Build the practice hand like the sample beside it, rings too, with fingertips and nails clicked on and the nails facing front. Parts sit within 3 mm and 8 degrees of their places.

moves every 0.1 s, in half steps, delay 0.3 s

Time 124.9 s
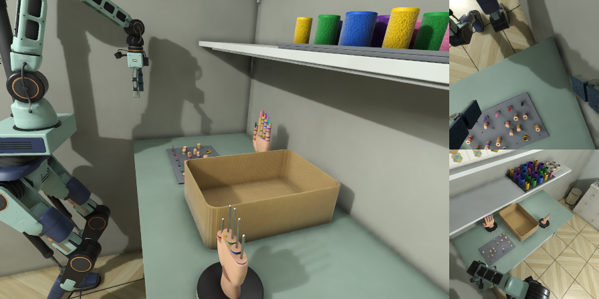C523 R405565549500600501483499598138e349460489

hold
B501499500
B503495500
B507490500
B511485500
B514480500
B516476500
B519473501
B521470501
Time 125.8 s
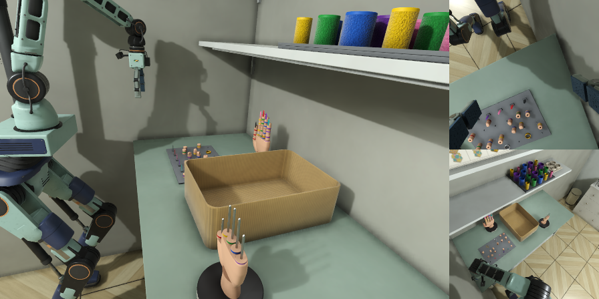C523 R409565545500600501483499598138e355460484

B522467500
B524465500
B525464500
B526464500
B525463500
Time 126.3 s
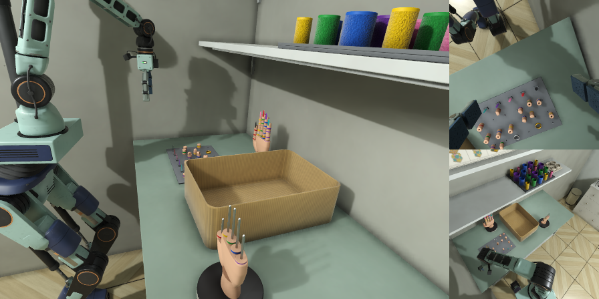C523 R423565530500600501483499598138e369460469

B524464501
B524466501
B523469500
B520471500
B518474500
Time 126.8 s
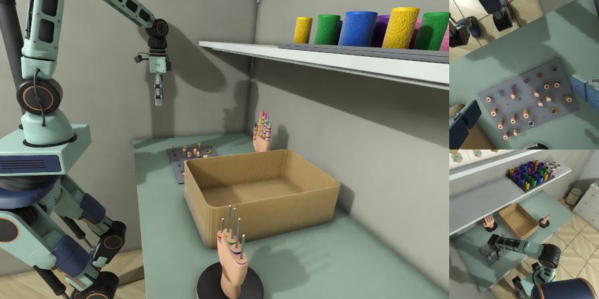C523 R438565515500600501483499598138e383460455

B515478500
B513482500
B509486501
B506491501
B503496500
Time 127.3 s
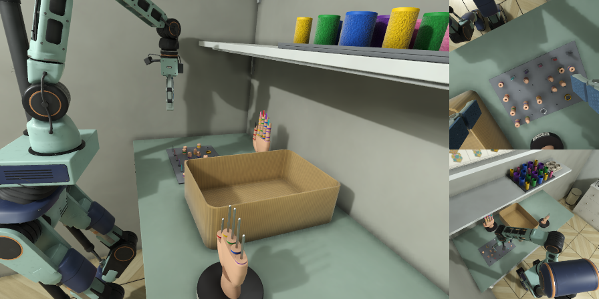C523 R451565502500600501482499598138e396460442

hold
hold
hold
hold
R510516492500500500460
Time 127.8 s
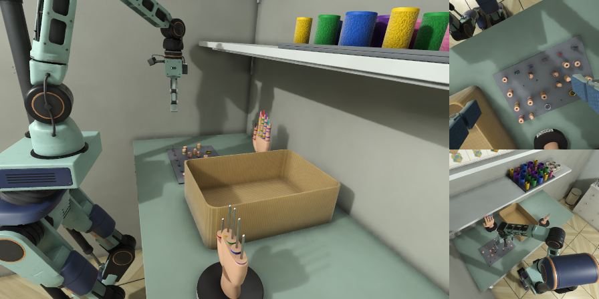C523 R455565498500600501482499598138e400460438

R521536485500496500460
R540560475500482500460
R556580469500468500460
R573588467500456500460
R584588472500450500460
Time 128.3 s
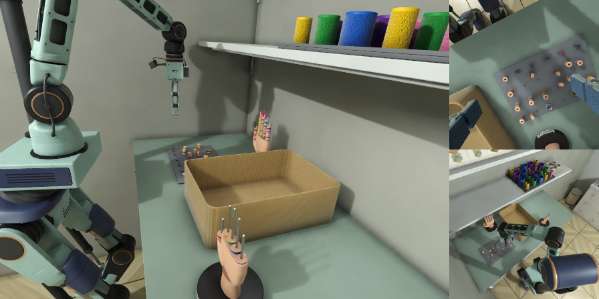C523 R457568497500600501481499598132e402461439

R592582479500448500460
R601578485501448498460
R609570493501448498469
R611562502501448498500
R607552511501454498500
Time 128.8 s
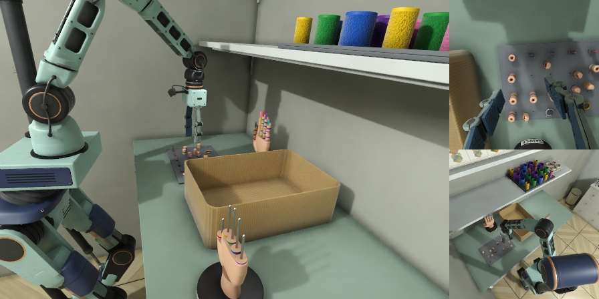C523 R480594488499600500440499580056e430473443

R597544515501462498500
R573536515501478496500
R543528511501492496500
R518512509
hold
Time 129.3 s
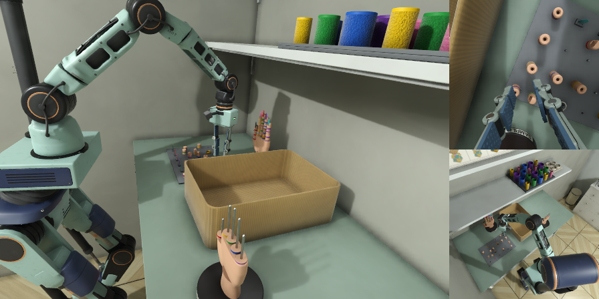C523 R506608490498600500414498550032e449490444

hold
hold
hold
R500500500
R501506498
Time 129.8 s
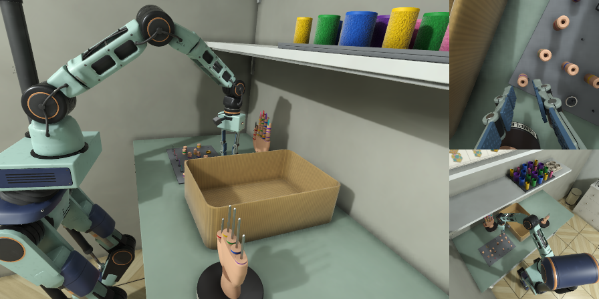C523 R512612491500600500412500547032e452495446

R501518496
R502532494
R501544496
R500544500
R499534502
R500520500
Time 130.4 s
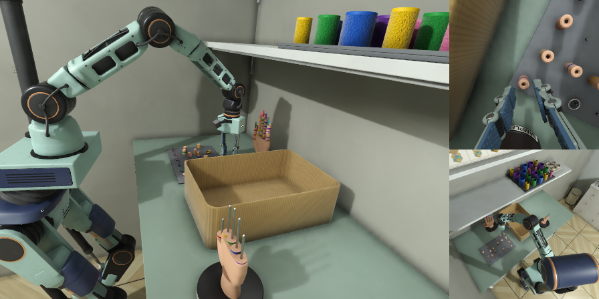C523 R512617490500600500412500547032e454498446

hold
hold
hold
R500500500500500500468
hold
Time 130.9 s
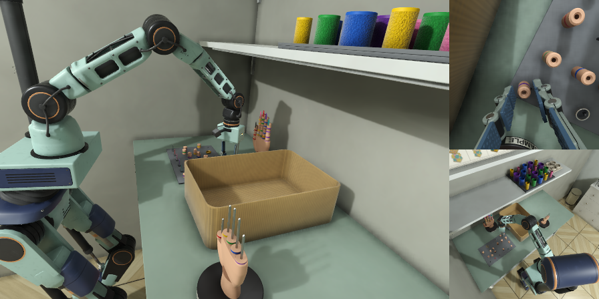C523 R512623490500600500412500547032e456500447

hold
hold
hold
hold
hold
hold
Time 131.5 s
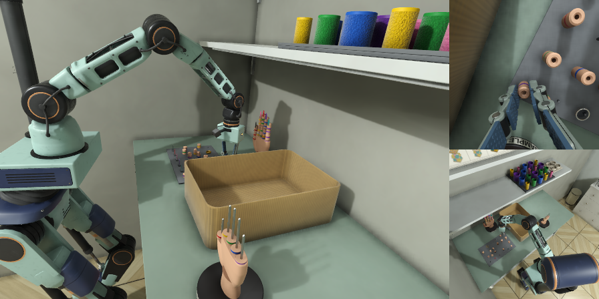C523 R512623490500600500412500547019e456500447

R498484499
R494468498
R476456490
R454448480
R434434468499496502500
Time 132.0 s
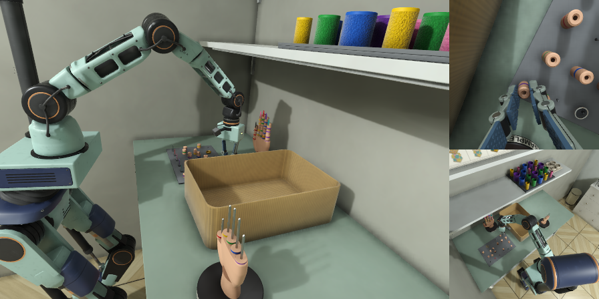C523 R511620490500600500412500547019e454498447

R424422458499492502500
R428412450499486502500
R437406447499482502500
R453402440499482504500
R468398432499482504500
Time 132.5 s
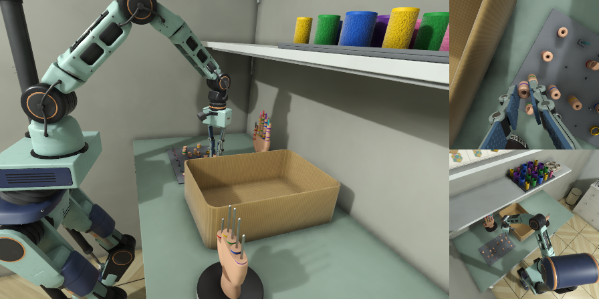C523 R495601481501600501409501542019e438478437

R487400424499480504500
R505408419498480501500
R521416410499480502500
R531422403499480502500
R537436396499482502500
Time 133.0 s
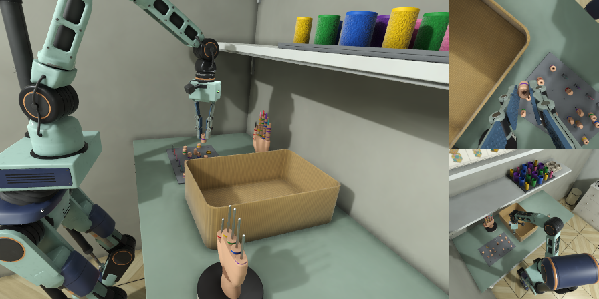C523 R488574462501600500403500525019e417465427

R542448393498482501500
R543460389498480499500
R544470385500480500500e521512460
R543478383500482500500
R542488379498482499500
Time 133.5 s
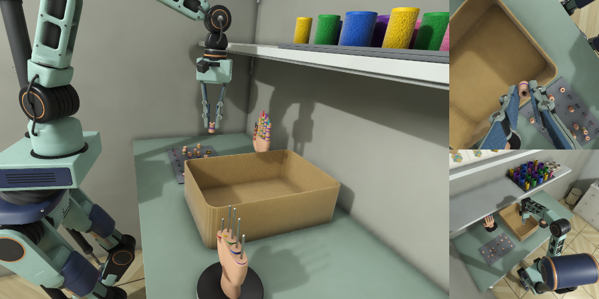C523 R497558436500600500400500508019e414463421

R537498381498482499500
R533504380498480499500
R530510376500480500500
R525516378500482500500
R522522376499482498500
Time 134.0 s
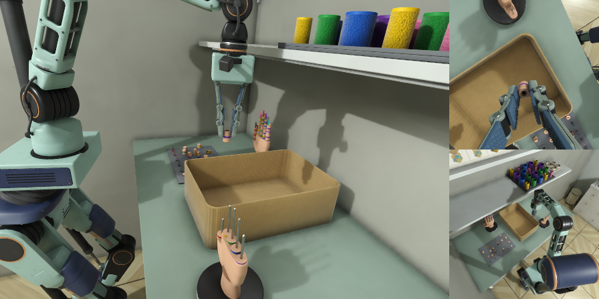C523 R509554400499600500401500488019e423470407

R519526379499482498500
R515532380498482499500
R510538381498484499500
R506540390498490499500
R502538405
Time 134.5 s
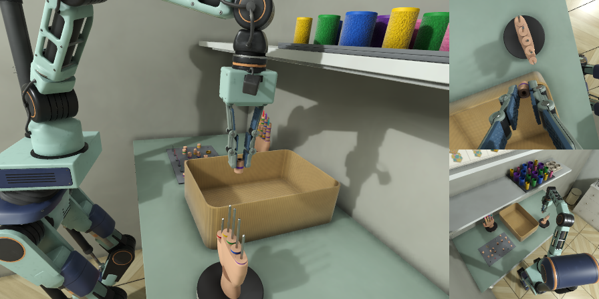C523 R515561367499600500404500471019e431481392

R502532430498498499500
R500524459
R499512481
hold
hold
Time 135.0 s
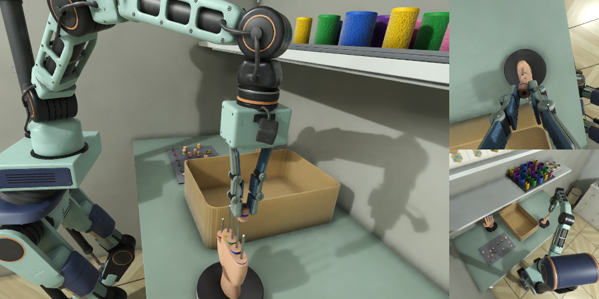C523 R515570344499600500406499466019e436492381

hold
hold
R503510497502500499500
R506520493503500497500
R505526495
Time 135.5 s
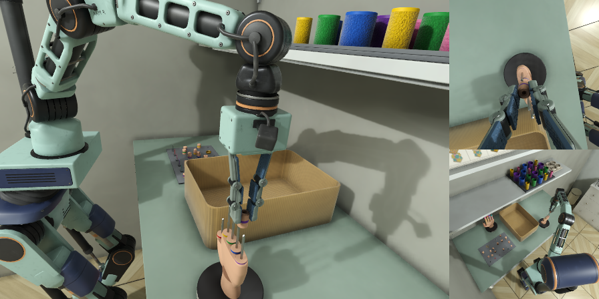C523 R515571343500600499406499466019e436492381

R502526501501500498500
R502532501
R500538500
R501550502
R501552502
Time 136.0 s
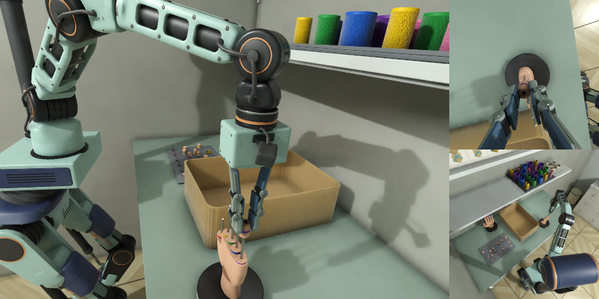C523 R516577342502600501406502466019e437494379

R501544502
R501530502
R501516502
hold
hold
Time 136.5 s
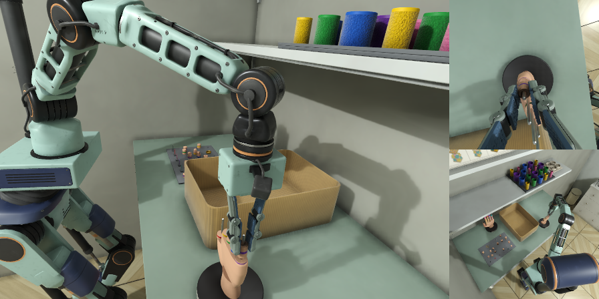C523 R516589342501600501406502466019e438497378

R501500502500500500513
hold
hold
hold
hold
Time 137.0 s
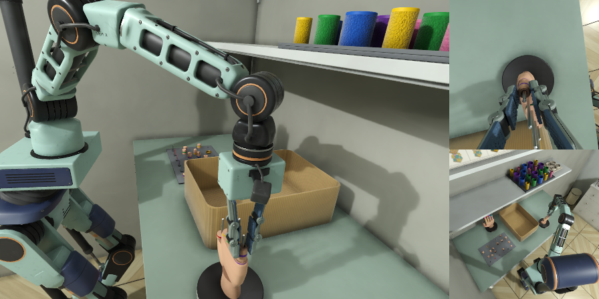C523 R516590343501600501406502466031e438497378

hold
R500480500
R499458502
R499430510
R500414525
R496408555
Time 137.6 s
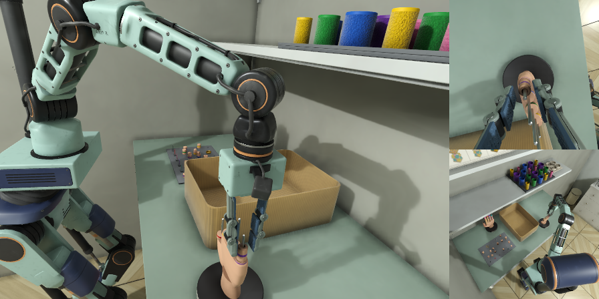C523 R516585343502600501406502466032e437495378

R493420581
R492436603
R489454613
R486468618e469454548
R483480620
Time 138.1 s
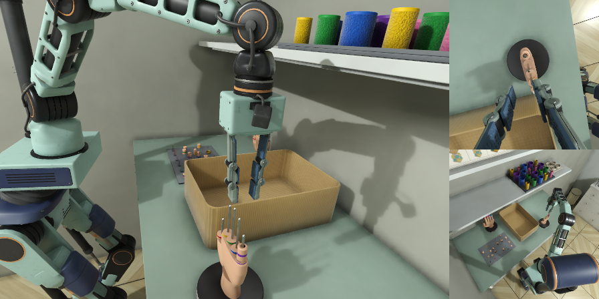C523 R515565357502600500406502466032e433485386

R481490621
R479498623
R477506620
R477512620
R475520620
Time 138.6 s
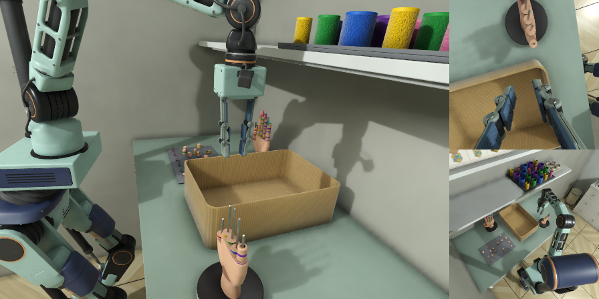C523 R511558390502600500406502466032e425473400

R471526619
R472530617
R472534615
R470540614
R469544610499500502500
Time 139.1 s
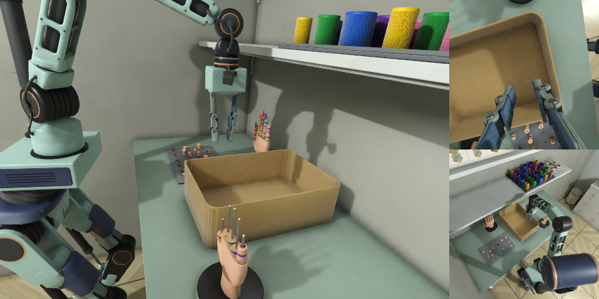C523 R503564426501600500406501466032e419466414

R467550611
R470554608
R471558604
R471560602
R474566601
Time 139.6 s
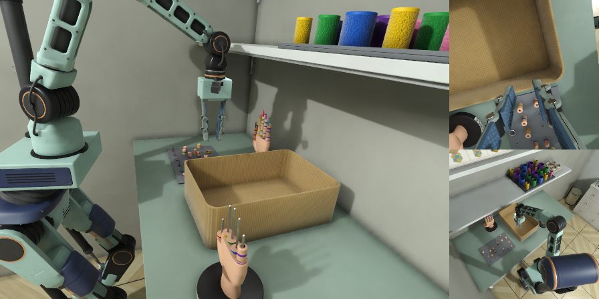C523 R494577457500600500406500466032e423468423

R479570598
R486574595
R494576594
R509576585
R521566571
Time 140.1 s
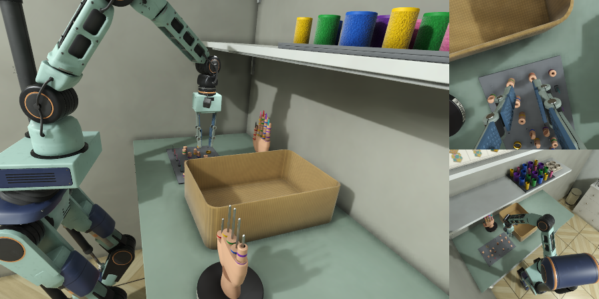C523 R488594482500600500406500466032e432473432

R523550545
R519536523
R511518507
R503504503
R502498501
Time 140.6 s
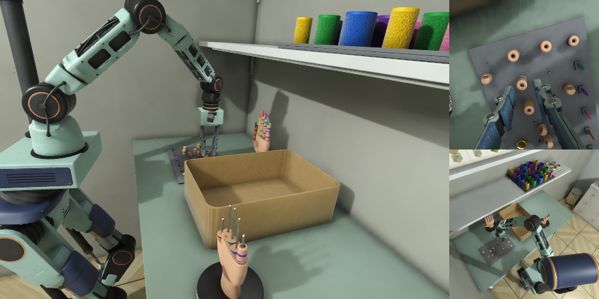C523 R491612501499600500406499466032e447489448

hold
hold
R499508498
R499518498500498500500
R499528498
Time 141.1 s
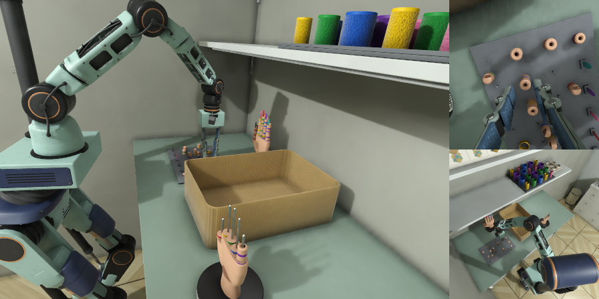C523 R492613501500600500406500466032e447489448

R500530500
R500526500
R500518500
R500508500
R500504500
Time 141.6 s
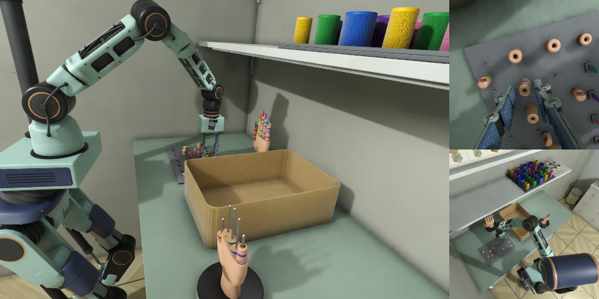C523 R492620501500600500406500466032e449492449

hold
hold
R500500500500500500468
hold
hold
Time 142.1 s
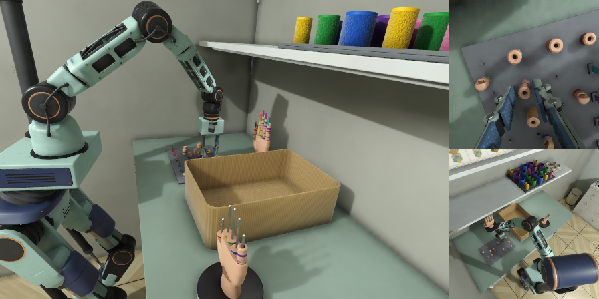C523 R492621501500600500406500466032e450493449

hold
hold
hold
hold
hold
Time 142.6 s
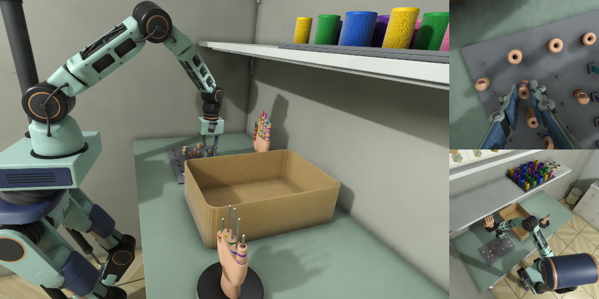C523 R492621501500600500406500466019e450493449

R500484500
R498468499
R487460493
R477456484
R464440470
R456424455
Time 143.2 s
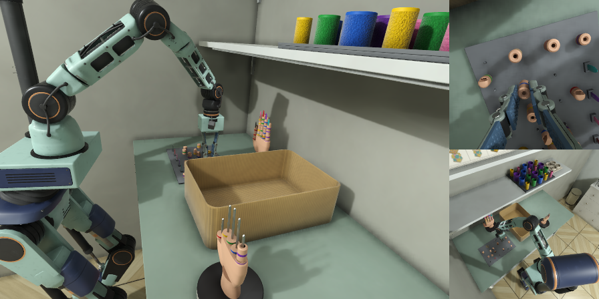C523 R491616501500600500406500466019e448491449

R459414442
R469410430
R484412419
R496418410
R511430404
